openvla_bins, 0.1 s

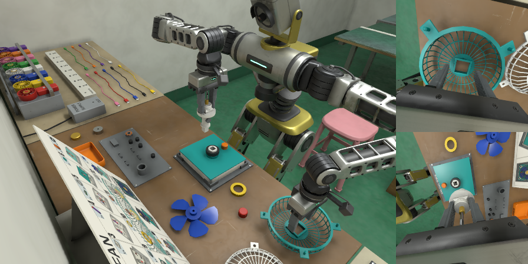R 26 -80 867, -3 79 62, -79 37 -50, 32. L 289 252 783, -2 79 62, -82 34 -46, 60. Base. Camera 718, 2 -79 -62

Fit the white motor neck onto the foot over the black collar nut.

131 136 136 128 128 128 51 128 128 128 128 128 128 138 128 128 128
